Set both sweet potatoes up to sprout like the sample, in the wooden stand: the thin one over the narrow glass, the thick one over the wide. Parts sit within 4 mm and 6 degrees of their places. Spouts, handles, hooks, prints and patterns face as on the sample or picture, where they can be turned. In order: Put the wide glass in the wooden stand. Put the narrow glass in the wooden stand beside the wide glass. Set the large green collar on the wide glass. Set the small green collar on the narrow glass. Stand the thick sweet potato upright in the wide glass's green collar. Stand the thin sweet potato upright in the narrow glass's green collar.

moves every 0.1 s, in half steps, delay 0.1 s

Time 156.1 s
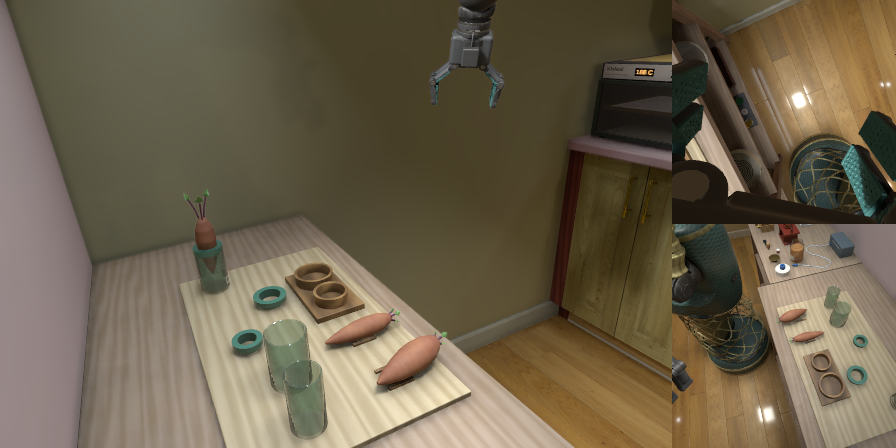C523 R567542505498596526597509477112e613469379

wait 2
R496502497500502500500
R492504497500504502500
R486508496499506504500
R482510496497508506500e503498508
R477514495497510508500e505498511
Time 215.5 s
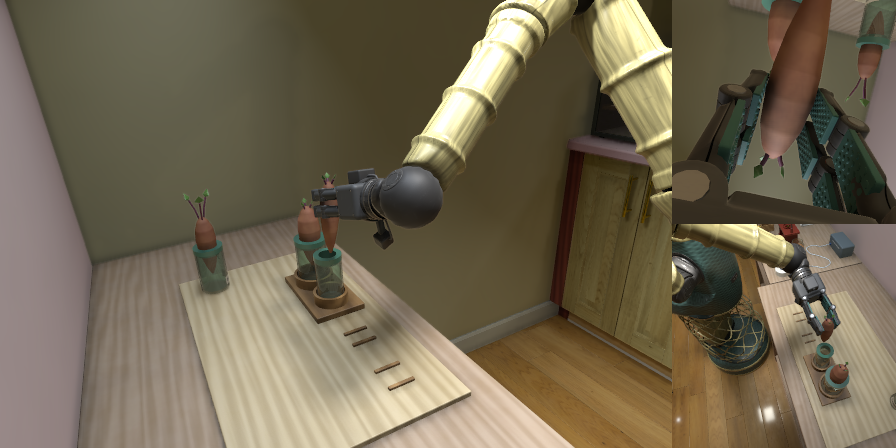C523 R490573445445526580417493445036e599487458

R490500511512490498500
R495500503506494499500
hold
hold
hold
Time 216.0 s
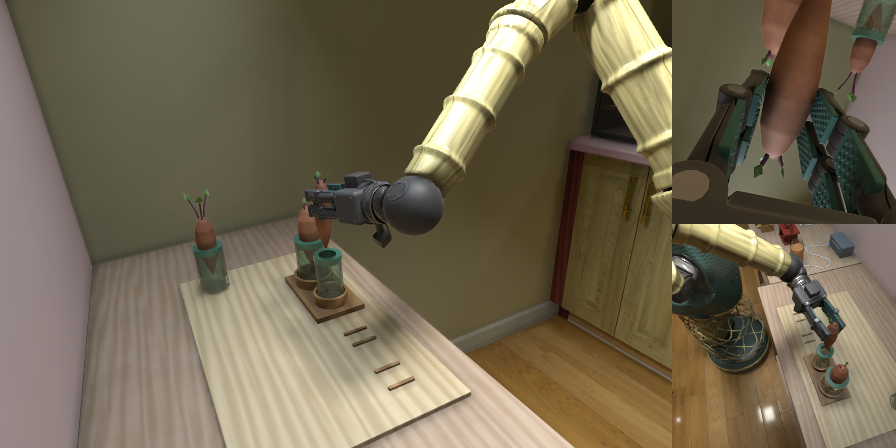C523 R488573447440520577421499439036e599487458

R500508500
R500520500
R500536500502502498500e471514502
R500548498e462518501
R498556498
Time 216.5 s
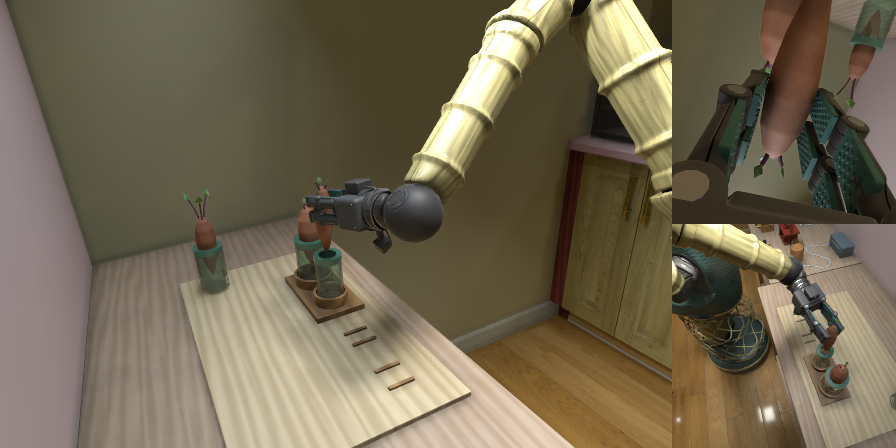C523 R488579447441520578420500439036e594490458

R500556498
R500548500
R500538500
R500528498498500500500
R502518498498500500521
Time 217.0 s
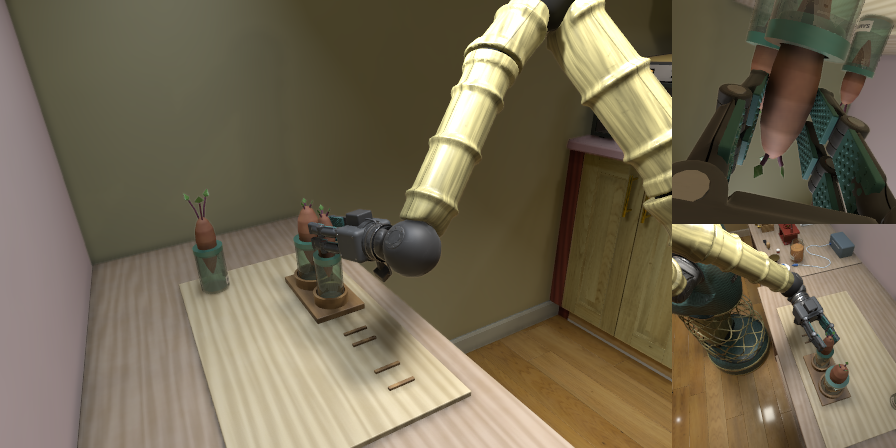C523 R488592447441520578420500440036e585494457

R500508498
R500502500
hold
hold
hold
R505496493
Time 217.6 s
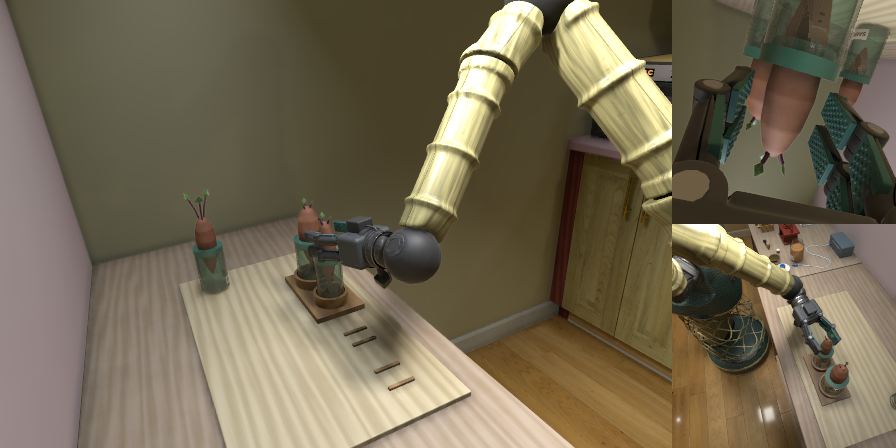C523 R488593447441521578420499440058e584495457

R512490484
R522480471
R530474460500500500507
R535466452e521478481
R539460449500500500512e527474478
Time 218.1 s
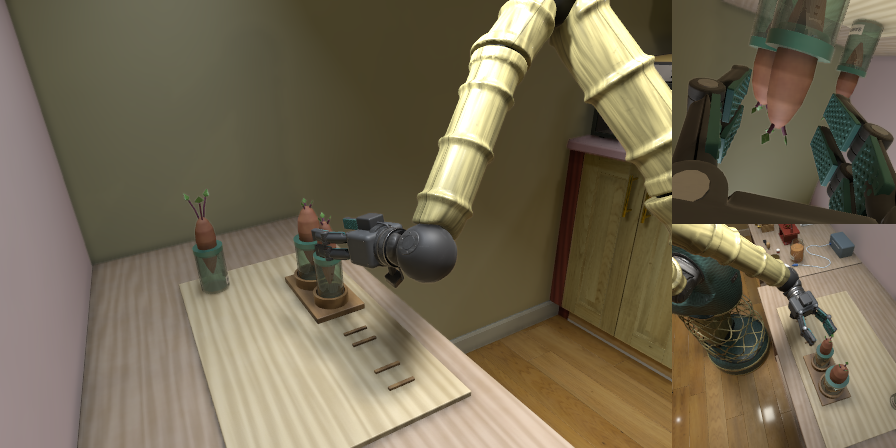C523 R495588439441521578420499439065e588490454

R537460453e527474478
R530464458502500500505e523478479
R520476471
R513484482
hold
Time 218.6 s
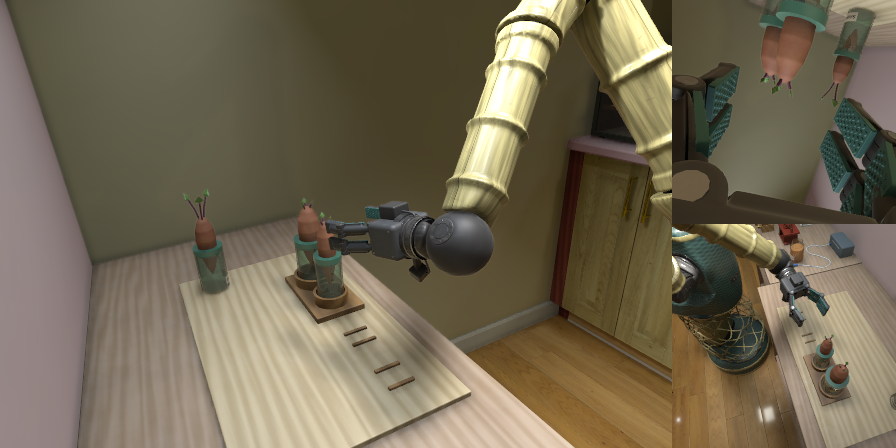C523 R502580429440520578421500439078e594485449

hold
R500500500
hold
hold
hold
hold
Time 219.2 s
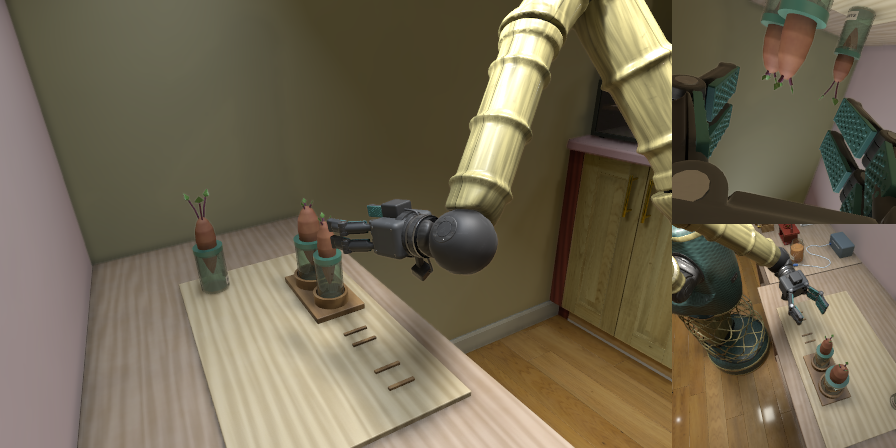C523 R502580429441520578420500439078e594485449

hold
hold
hold
hold
hold
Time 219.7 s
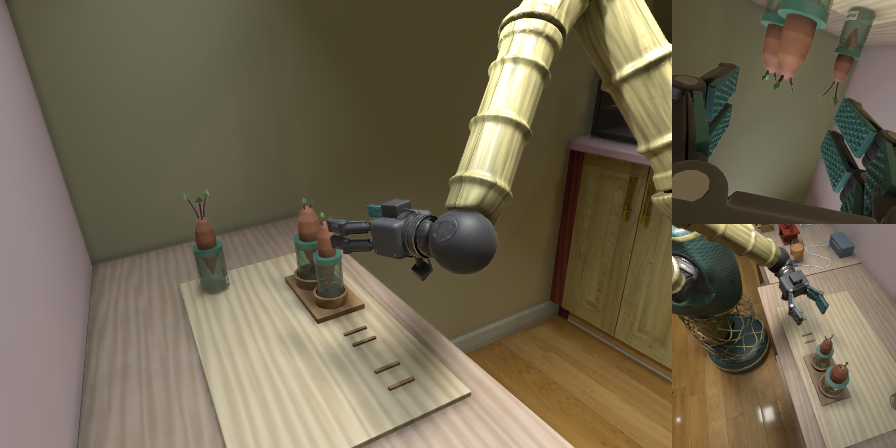C523 R502580429441520578420500439078e594485449

hold
hold
hold
hold
hold
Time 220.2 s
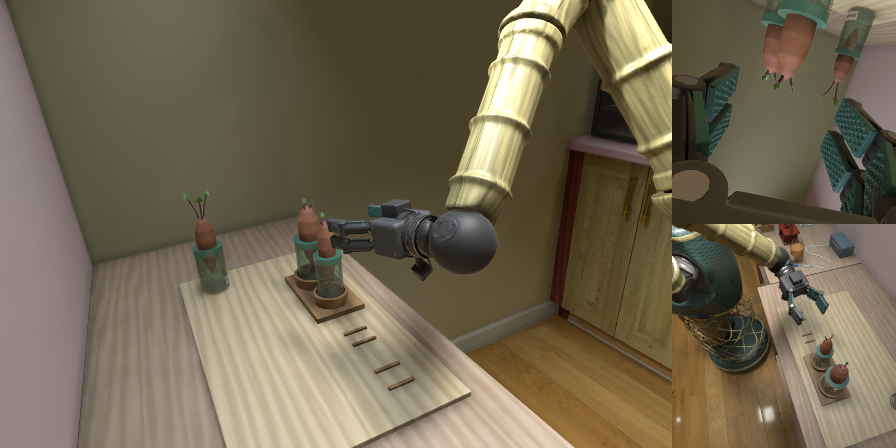C523 R502580429441520578420500439078e594485449

done
